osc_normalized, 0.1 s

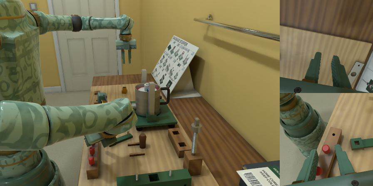R 357 -231 82, -35 61 -71, 87 50 0, 34. L 524 399 159, 1 0 -100, 100 -3 1, 22. Base. Camera 412 -822 485, 14 91 -39, 99 -15 -1

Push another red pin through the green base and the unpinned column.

[-0.009, 0.009, -0.012, 0.000, 0.000, 0.000, 0.39, 0.000, 0.000, 0.000, 0.000, 0.000, 0.000, 0.61, 0.000, 0.000, 0.000]
